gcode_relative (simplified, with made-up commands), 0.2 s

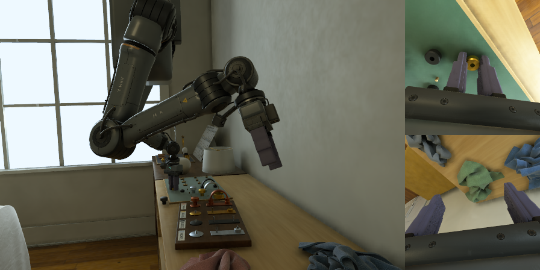R 285 -480 327, 21 -39 -90, 42 86 -27, 94. L 80 495 26, -1 0 -100, -71 71 0, 21. Base. Camera 77 -1115 448, 10 99 -9, 99 -10 -3

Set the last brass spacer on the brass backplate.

T2 G91 G1 X7.7 Y-5.4 Z22.6 A0.0 B0.0 C-0.7 S0.0
